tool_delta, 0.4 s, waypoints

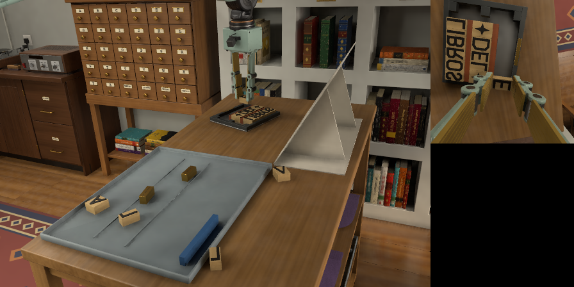R 81 461 1485, 0 100 0, -72 0 70, 41. Camera 533, -2 41 91, 100 6 0

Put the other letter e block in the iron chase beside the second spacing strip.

R499499512500500500496
